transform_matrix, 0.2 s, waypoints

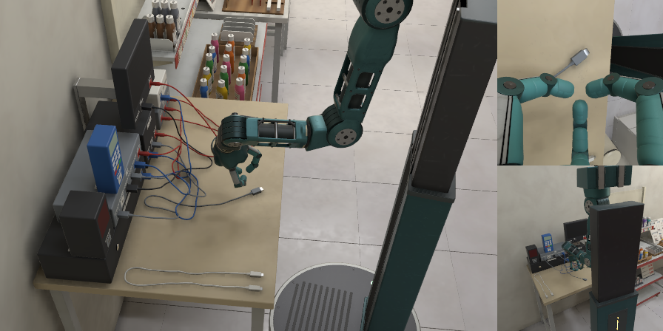R 359 33 95, -30 -25 -92, -91 36 19, 17, tips 0 -17 136, 14 8 137, -15 8 136. Base. Camera 69 1140 1220, 18 -70 -69, -97 -26 1
matrix: -0.287 -0.911 -0.297 0.359 -0.896 0.365 -0.252 0.033 0.338 0.194 -0.921 0.095; gripper: 0.017; thumb: 0.000 -0.017 0.136; index: 0.014 0.008 0.137; middle: -0.015 0.008 0.136
base: 0.000 0.000 0.000

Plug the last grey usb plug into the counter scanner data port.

matrix: -0.291 -0.909 -0.297 0.359 -0.896 0.368 -0.248 0.033 0.335 0.195 -0.922 0.094; thumb: 0.000 -0.017 0.137; index: 0.015 0.008 0.137
base: 0.000 0.000 -0.001
